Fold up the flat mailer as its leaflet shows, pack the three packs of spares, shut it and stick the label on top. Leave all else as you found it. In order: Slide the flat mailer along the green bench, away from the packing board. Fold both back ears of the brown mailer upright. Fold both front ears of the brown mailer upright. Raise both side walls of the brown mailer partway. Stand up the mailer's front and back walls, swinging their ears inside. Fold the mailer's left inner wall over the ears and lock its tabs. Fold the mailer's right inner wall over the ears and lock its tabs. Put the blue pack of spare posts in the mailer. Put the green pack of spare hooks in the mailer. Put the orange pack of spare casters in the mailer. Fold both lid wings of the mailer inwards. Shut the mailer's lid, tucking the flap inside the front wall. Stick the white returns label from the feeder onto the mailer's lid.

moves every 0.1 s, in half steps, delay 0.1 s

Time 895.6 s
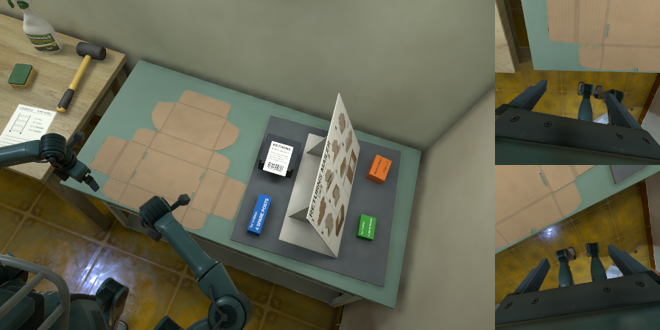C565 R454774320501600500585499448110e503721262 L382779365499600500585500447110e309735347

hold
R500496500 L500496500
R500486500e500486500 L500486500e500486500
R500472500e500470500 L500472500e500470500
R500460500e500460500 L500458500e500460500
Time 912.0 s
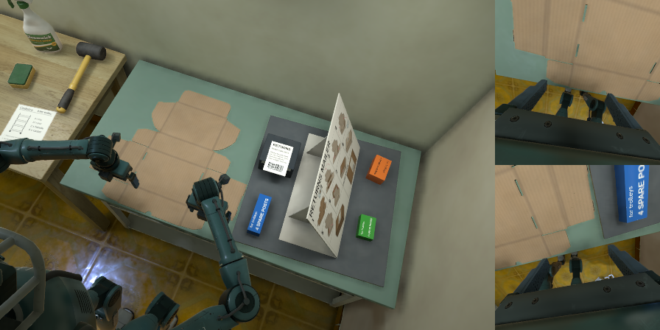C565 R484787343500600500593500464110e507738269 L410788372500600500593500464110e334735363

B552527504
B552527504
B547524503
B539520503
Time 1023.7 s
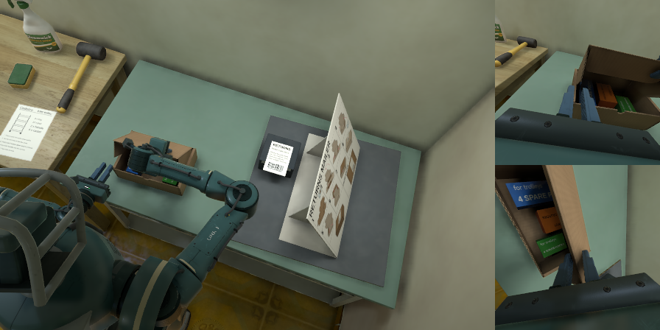C565 R447776388516583553525445580021e508727331 L395785381530526592595501469014e304756346

R495538474517502494507 L436500523e445442475
R493542473520500493500 L445500519
R494542475520500493504 L455500513
R493540477516500496500 L472500509
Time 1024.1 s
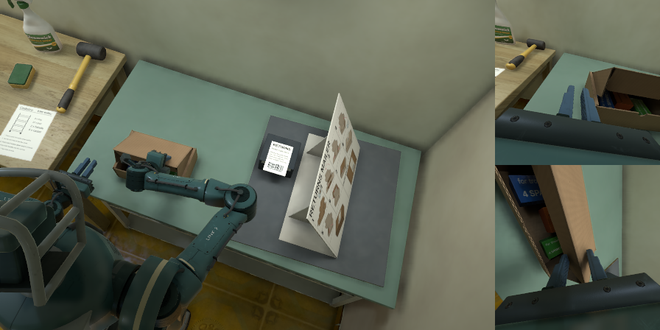C565 R445784383520575563522434572038e507733330 L382785386530526592595501469014e293744340

R494532483510500499503 L485500505
R494522483497500501500
R496512484486500504507
R494506483480500507500
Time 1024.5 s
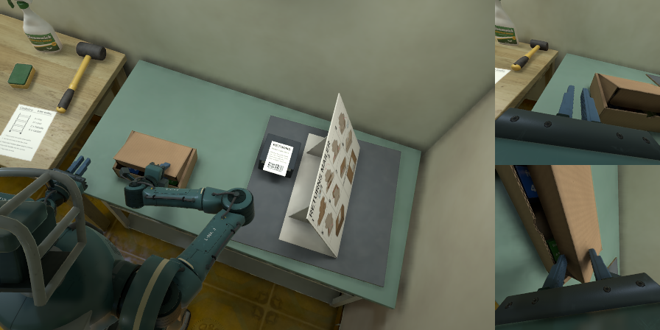C565 R444789379521571567521430568043e506737330 L379785387530526592595501469014e292743339

R495504485479500508504
R497504489477500507500
R499502495475500506500
R499502497484500504500
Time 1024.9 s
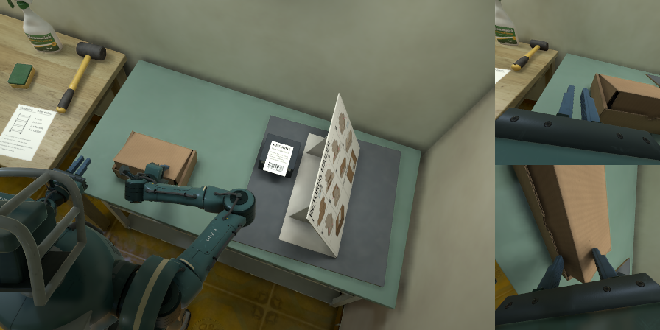C565 R443790376517582555525442578055e507736329 L379785387530526592595501469014e292743339

hold
hold
R500502496481500505506
R498502492462500513500
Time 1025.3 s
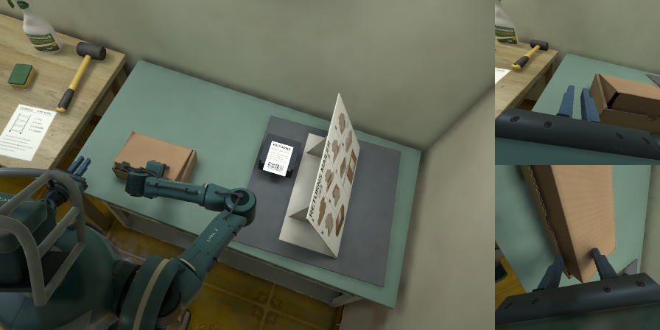C565 R443790375515586548526450583055e508735329 L379785387530526592595501469014e292743339

R498504492454502515500
R496512491452500514500e494496506
R496518491454500515500
R497518494459500515500
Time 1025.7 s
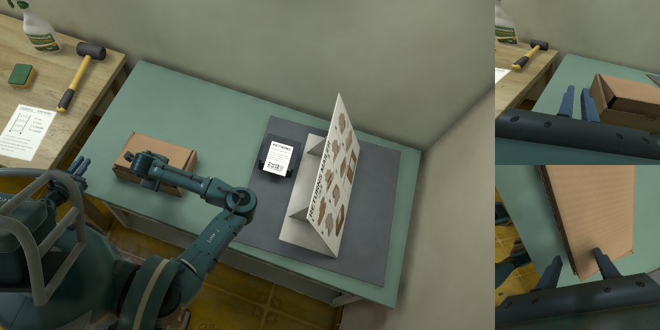C565 R442791373505599516529483594060e507735330 L379785387530526592595501469014e292743339

R499518497463500511500
R499516497469500510500
R500512500480500507500
R500512500488500505500
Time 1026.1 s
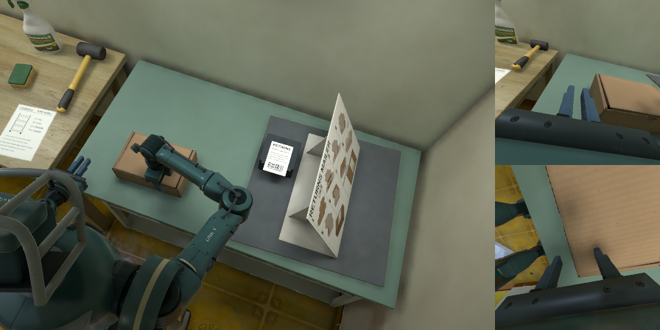C565 R442794373497600492530508595060e504737331 L379785387530526592595501469014e292743339

R500508500495500501500
hold
hold
R500464500
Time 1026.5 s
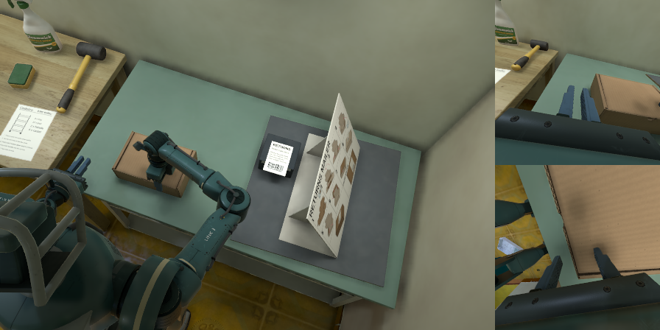C565 R442795373495599487530514594060e503738332 L379785387530526592595501469014e292743339

R503428499500502500500
R515426502502516504500
R530448501503530511497
R546474501504546516500e560496457
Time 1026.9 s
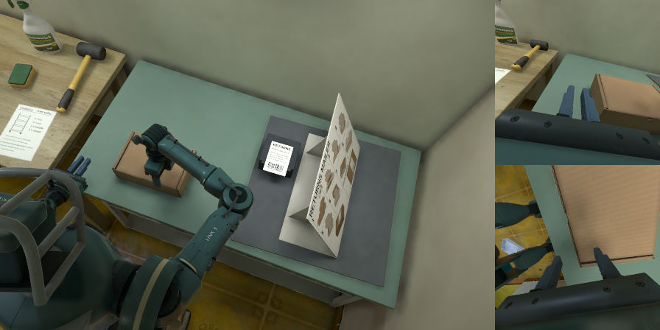C565 R444783373492599488537514592060e508733330 L379785387530526592595501469014e292743339

R555492502507556520500e570506439
R559500502508560521500
R559500502507562523500
R560500505506562522500
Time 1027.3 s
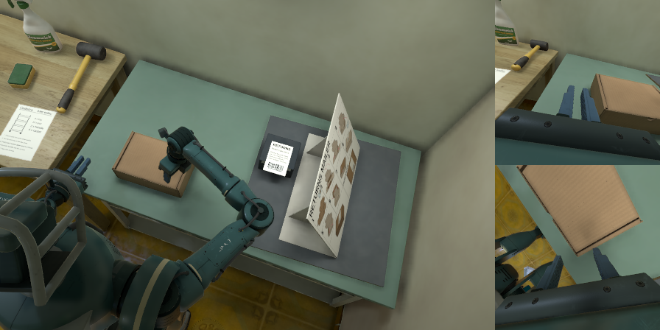C565 R454780373476597498565517574057e519734319 L379784387530526592595501469014e292743339

R561498506506560522497
R562498504508560521500
R562498504508562521500
R563498507507562523500
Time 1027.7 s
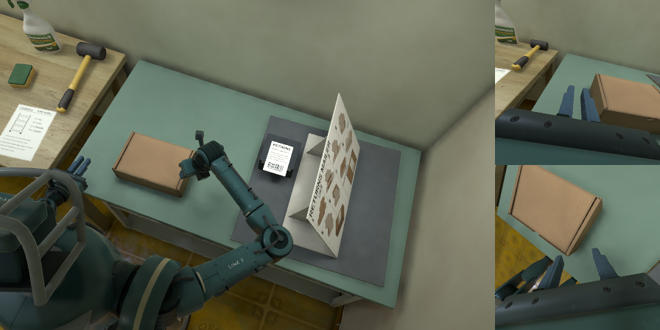C565 R470780375463590520589529534054e532737298 L379785387530526592595501469014e292743339

R563498507507560523500
R566498506507560520500e525488429
R567498505507562520496
R569498506507562523500
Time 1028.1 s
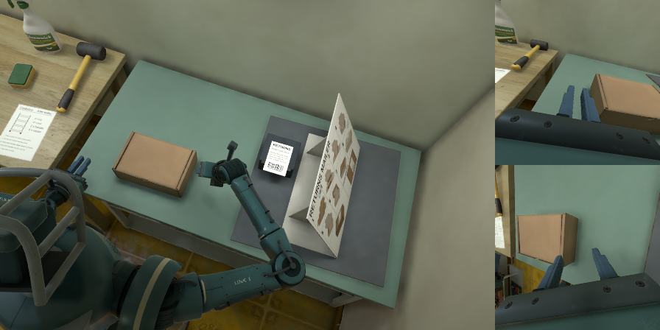C565 R484779376463582543589544493054e538735283 L379785387530526592595501469014e292743339

R569496506507560523495
R569496506507562520500
R570498504507562520500
R571498505508562521500
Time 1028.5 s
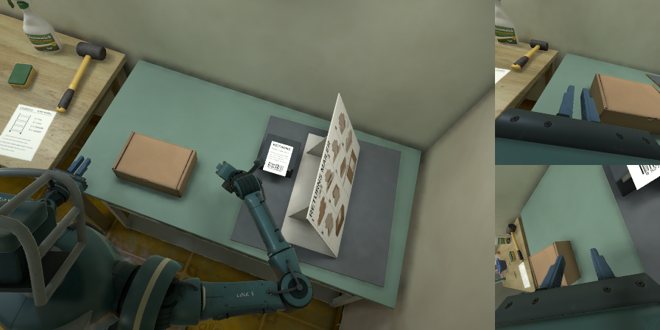C565 R499779377474574562569559458049e540733271 L379785387530526592595501469014e292743339

R574498504507562523500
R573498501507562523500
R573498501508562521497
R573498501508562521500
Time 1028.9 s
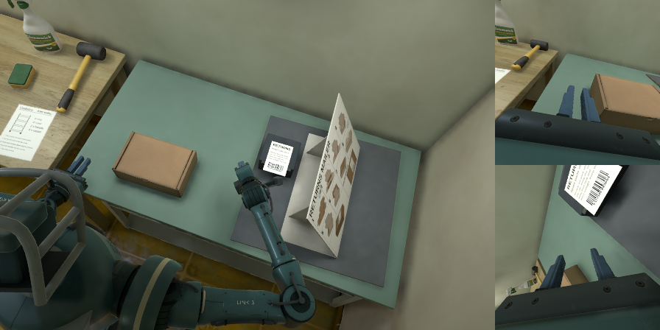C565 R515778378494567574533571438049e540732265 L379785387530526592595501469014e292743339

R574498500507564523500
R575498498507564523500
R568498498507558520500
R543500498505536512500
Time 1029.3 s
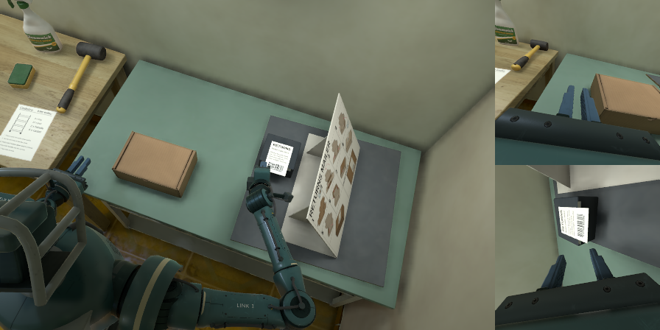C565 R531778378517565574490576436046e540733264 L379785387530526592595501469014e292743339

R514500499502514504500
hold
hold
R504520509500498500503
